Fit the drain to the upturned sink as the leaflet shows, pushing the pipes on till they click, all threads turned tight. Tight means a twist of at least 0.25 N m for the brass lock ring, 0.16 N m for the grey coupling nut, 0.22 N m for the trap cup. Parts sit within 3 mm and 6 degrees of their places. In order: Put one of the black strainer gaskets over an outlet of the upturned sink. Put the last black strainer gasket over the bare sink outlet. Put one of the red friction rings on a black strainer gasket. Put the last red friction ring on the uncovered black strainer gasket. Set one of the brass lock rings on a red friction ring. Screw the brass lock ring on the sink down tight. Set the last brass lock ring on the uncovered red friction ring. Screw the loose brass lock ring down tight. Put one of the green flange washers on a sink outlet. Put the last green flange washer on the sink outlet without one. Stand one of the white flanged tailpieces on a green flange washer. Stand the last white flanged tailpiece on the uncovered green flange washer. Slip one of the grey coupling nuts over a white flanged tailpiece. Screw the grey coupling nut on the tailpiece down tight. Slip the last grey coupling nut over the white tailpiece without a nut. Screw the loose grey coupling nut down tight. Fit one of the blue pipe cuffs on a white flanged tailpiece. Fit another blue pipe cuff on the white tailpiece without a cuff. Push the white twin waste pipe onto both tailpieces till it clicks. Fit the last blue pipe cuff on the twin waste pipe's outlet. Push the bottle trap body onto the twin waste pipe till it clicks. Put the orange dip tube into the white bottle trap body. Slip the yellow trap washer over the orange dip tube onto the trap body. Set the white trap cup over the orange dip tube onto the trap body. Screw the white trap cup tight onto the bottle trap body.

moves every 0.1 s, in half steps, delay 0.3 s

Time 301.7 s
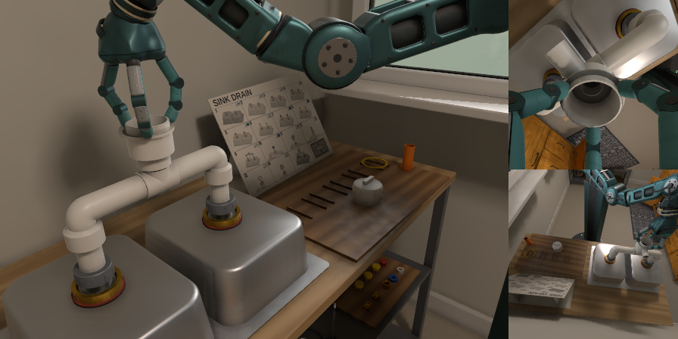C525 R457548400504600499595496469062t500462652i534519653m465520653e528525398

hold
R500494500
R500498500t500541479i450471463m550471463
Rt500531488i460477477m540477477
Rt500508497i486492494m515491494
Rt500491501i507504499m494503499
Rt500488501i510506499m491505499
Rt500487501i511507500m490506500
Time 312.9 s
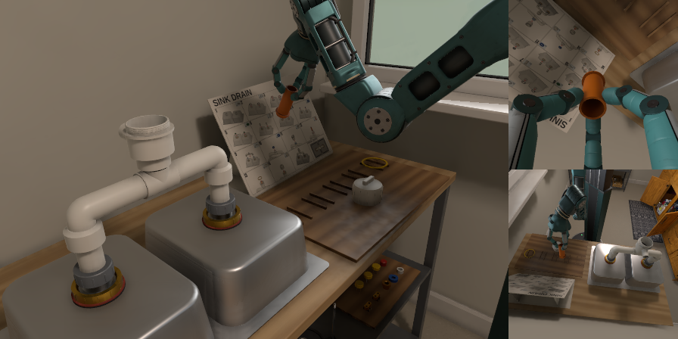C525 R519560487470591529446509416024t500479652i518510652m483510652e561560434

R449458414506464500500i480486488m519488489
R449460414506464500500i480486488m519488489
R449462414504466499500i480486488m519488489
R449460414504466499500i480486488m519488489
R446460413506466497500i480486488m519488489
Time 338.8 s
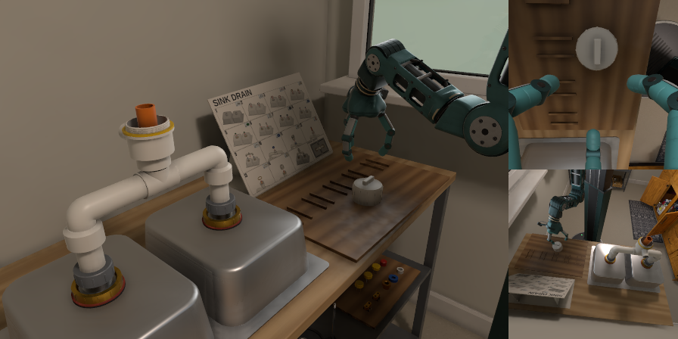C525 R565599482500600499527499404086t500449652i544525652m456525652e603560411

R505530506
R500512500
hold
hold
R500502500
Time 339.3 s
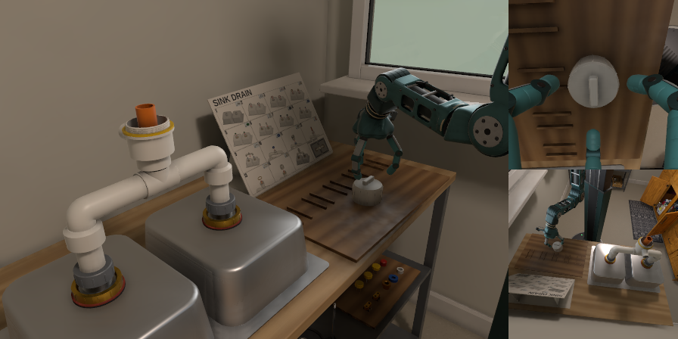C525 R572613487500600500524500403086t500449652i544525652m456525652e605560411

R500518500
R500536500
R500548500
R500552500
R500542500
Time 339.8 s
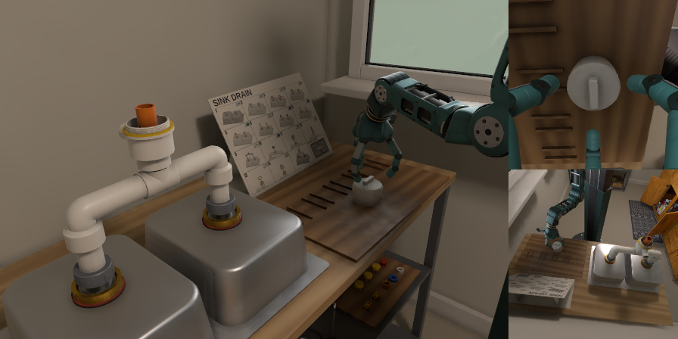C525 R571616487500600500524500403086t500449652i544525652m456525652e605560410

R500528500
R500514500
hold
R500500500
Rt500503500i498499500m502499500
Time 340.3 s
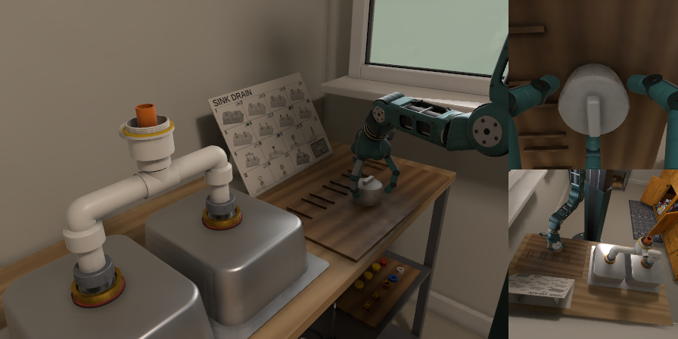C525 R571627486500600500524500403086t500449652i544525652m456525652e604560411

Rt500505500i496497500m504498500
Rt500505500m504498500
Rt500505500i496498500m504497500
Rt500505500i496498500m504497500
Rt500501500i496498500m504497500
Rt500503499i496497499m504497499
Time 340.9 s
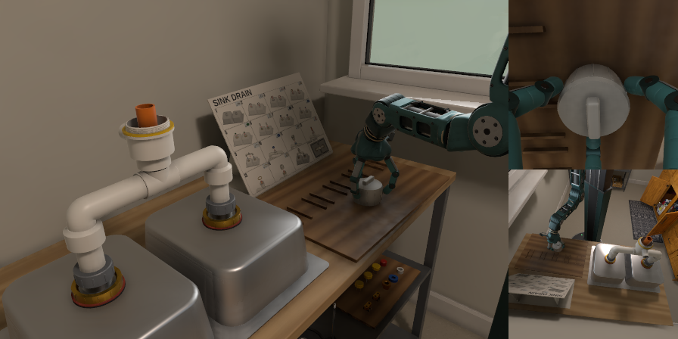C525 R571627486500600500524500403077t500454652i541523652m459524653e604560411

Rt500511498i487492497m513492497
Rt500518496i479488494m521488494
Rt500519495i477487493m523487493
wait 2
R499478499
R493456496500498500500
R479436484500494500500
R464424471500490500500
R450420462500486500500
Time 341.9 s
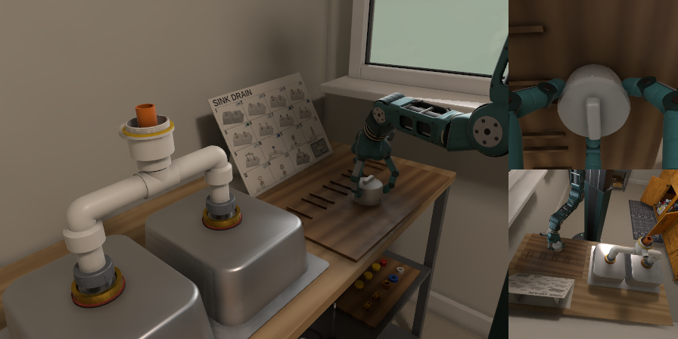C525 R571626486500600500524500403071t500457652i538522652m462522652e605560410

R443422457499484499500
R439426456497484500500
R438428454499484501500
R436430453499482501500
R435432451497482500500
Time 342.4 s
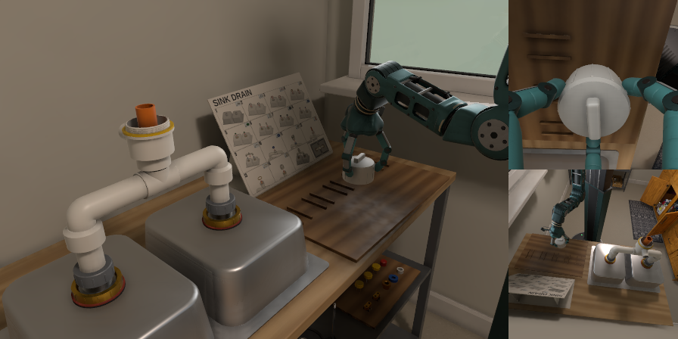C525 R561606478500600501534501406071t500457652i538522652m462522652e604560408

R434432450499482499500
R432434451500482500500
R431436450499482501500
R432436448497480500500
R432436448497480500500
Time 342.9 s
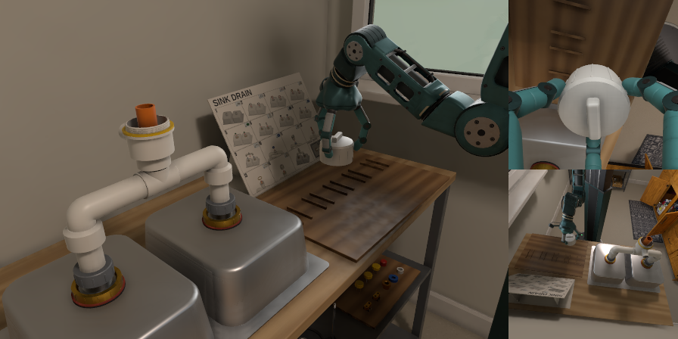C525 R543586465500600501549500413071t500457652i538522652m462522652e597559412

R432438448500482500500
R432440448500482500500
R431440447499480501500
R429440448499480501500
R429442448500480500500
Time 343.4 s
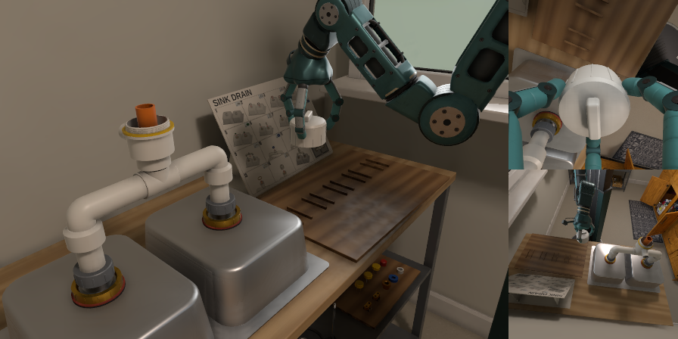C525 R525569451500600501564500423071t500457652i538522652m462522652e580555415

R429442446500480500500
R429442446499482501500
R429444446499480501500
R429446446499480501500
R429446446500480500500
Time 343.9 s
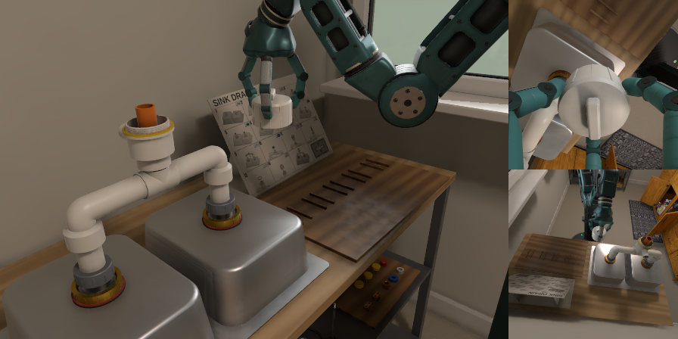C525 R505553436500600501577500437071t500457652i538522652m462522652e561545414

R427448445500480500500
R425450444499480501500
R425452444499480501500
R424454443500478503500
R424460440500478503500
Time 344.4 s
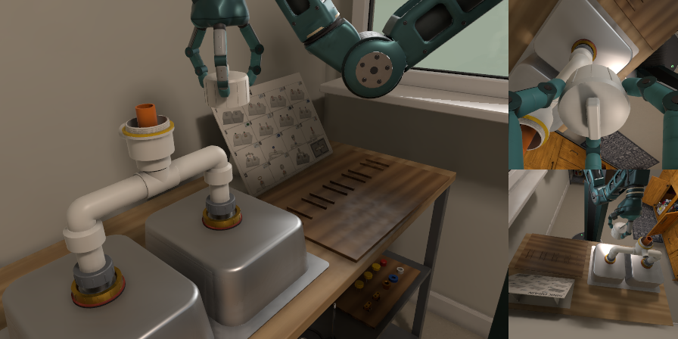C525 R485538421501600500588499452071t500457652i538522652m462522652e543530408

R425472441499480501500
R431488447499480501500
R454510466500486503500
R478524485500494503500
R493520498
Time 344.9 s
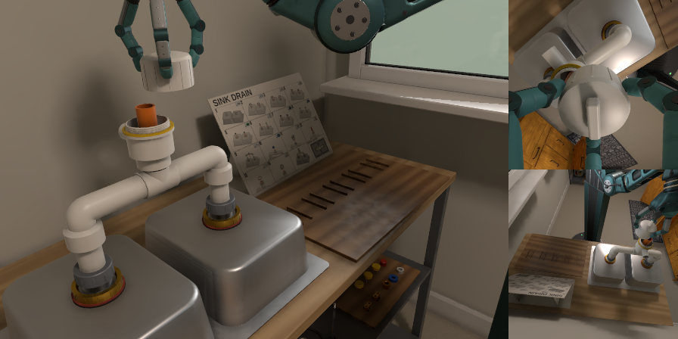C525 R464527405501600500596499471071t500457652i538522652m462522652e531511400

hold
R501500501
hold
R501504499
R500520500501500501500
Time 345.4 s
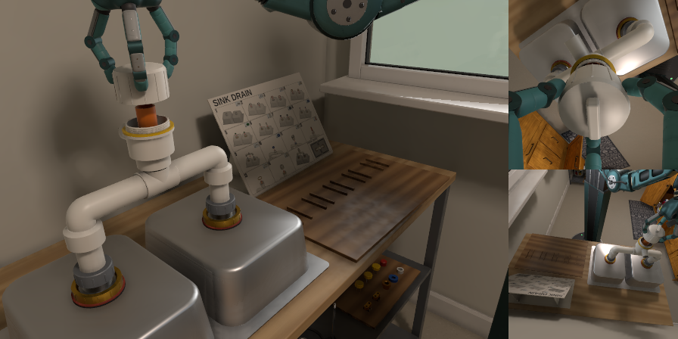C525 R457530400500600500597500477071t500457652i538522652m462522652e530508398

R500534500503500503500
R501536499
R501530499
R500522500
R500516500500502500500
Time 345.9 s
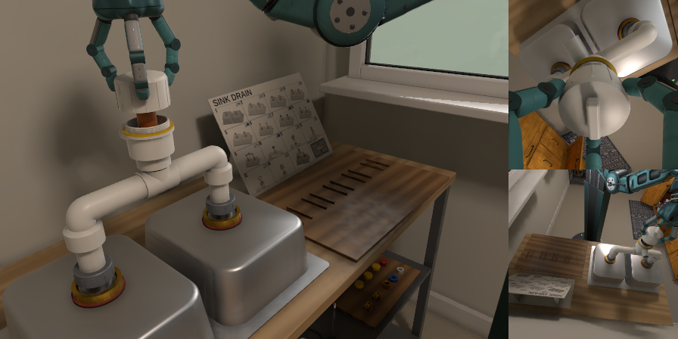C525 R457534400499600501597501477071t500457652i538522652m462522652e531511398

R501508501500514500500
R500500500500528500500
R500498500500534500500
R501498499501534501500
R501498499503534500500
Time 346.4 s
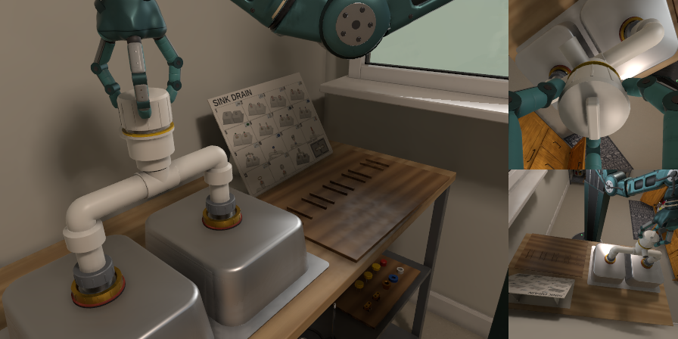C525 R457540400499600501596502473071t500457652i538522652m462522652e533514397

R500498500501534499500
R501498501500534500500
R503498500501534501500
R501498499503536500500
R500498500501534499500
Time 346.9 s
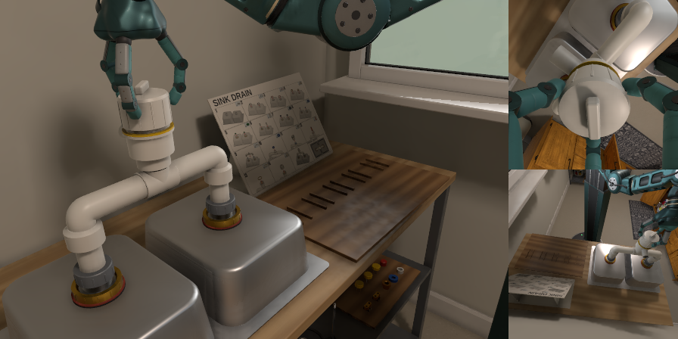C525 R457540400500600501583501444071t500457652i538522652m462522652e531511394

R501498501500534500500
R503498500501534501500
R503498500503534500500
R503498500501534499500
R503498500500534500500
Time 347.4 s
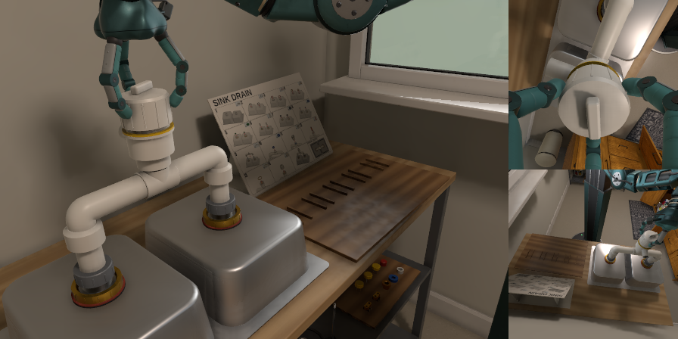C525 R457540400500600501560501420071t500457652i538522652m462522652e529505392

R503498500500534500500
R501498499500534500500
R501498499501532499500t500513497i483490496m517490496
R503498500501520499500t500505499i494496499m506497499
Rt500499500i501500500m499500500
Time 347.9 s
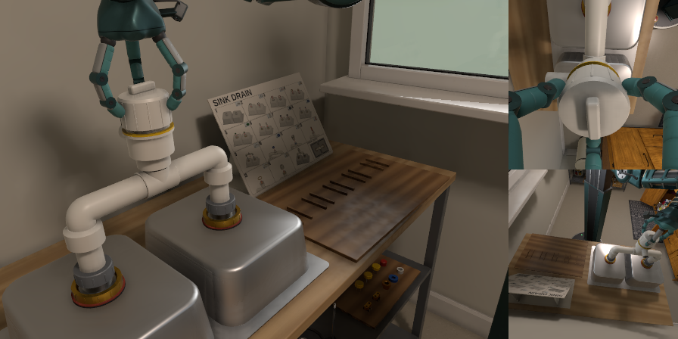C525 R457540400500600501530501405071t500457652i538522652m462522652e526496391

Rt500499500
Rt500499500i501501500m499501500
Rt500498500i502501500m499501500
Rt500495500i505503500m496502500
R500500500t500495500i504502500m496503500
hold
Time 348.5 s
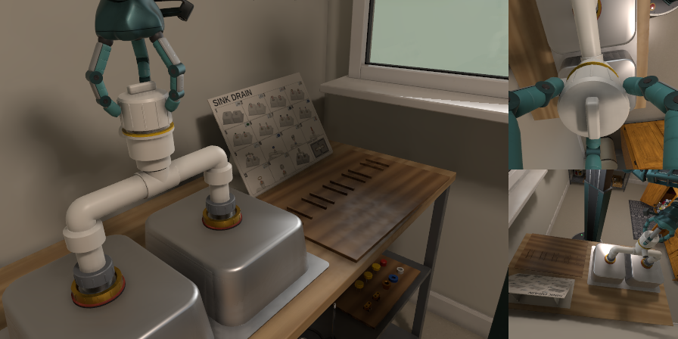C525 R457540400501600502515502401076t500454652i540523652m460523652e525487390

Rm499501500
R500500500500498500500t500497500i502501500m498501500
R500498500500490500500t500492500i507504500m493504500
R501498499499482501500t500491500i508505500m492505500
R503500500499476501500
